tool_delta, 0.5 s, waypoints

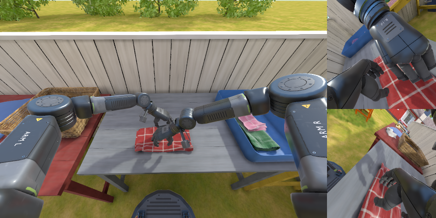R -2 544 274, 1 100 0, -100 1 1, 43, tips 15 18 124, 21 75 125, 4 75 125, -12 76 121, -28 78 109. L -4 539 385, -1 100 -1, -100 -1 0, 42, tips 15 -18 124, 21 -76 125, 4 -76 125, -12 -76 121, -28 -78 109. Base. Head 0 43. Camera 1383, 0 71 70, 100 0 0

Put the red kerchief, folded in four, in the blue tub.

R503501544500500500501t500500500i500500500m500500500r500499501l500500500 L500500500t500500500l500500500 B500500500
